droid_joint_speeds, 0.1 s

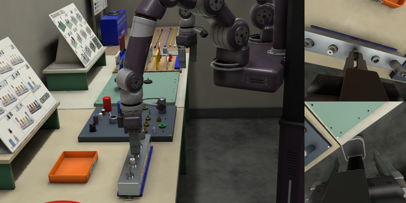R joints -20 13 25 116 0 26 20, 351 -80 155, 0 0 -100, 0 -100 0, 94. L joints 64 41 21 96 0 23 -35, 232 545 54, 0 0 -100, 49 -87 0, 12. Torso joints 800. Base. Camera -442 1526 648, 49 -80 -35, -86 -50 -6

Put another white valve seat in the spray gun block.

[0.00, 0.00, 0.00, 0.00, 0.00, 0.00, 0.00, 0.00, 0.00, 0.02, 0.00, -0.02, 0.00, 0.02, 0.00, 0.73, 0.000, 0.000, 0.000, 0.00]
